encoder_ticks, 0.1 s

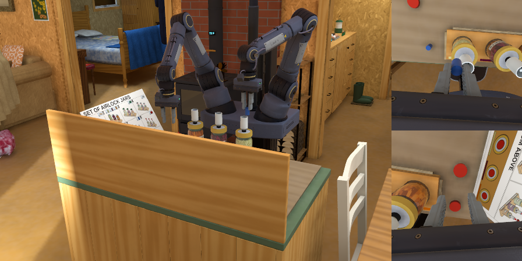R joints -13 25 -13 107 -18 51 -1, 437 -217 160, 0 1 -100, 26 -97 -1, 36. L joints -8 12 11 106 -23 70 28, 393 166 267, 0 0 -100, 0 -100 0, 18. Torso joints 590. Base. Camera 1903 857 783, -79 -50 -35, -52 85 -3
1898,2331,1903,3261,1838,2628,2032,36,1957,2187,2175,3250,1791,2848,2369,18,590,0,0,2048

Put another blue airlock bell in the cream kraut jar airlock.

1898,2332,1903,3260,1838,2628,2032,36,1924,2179,2192,3281,1795,2844,2422,0,589,0,0,2048
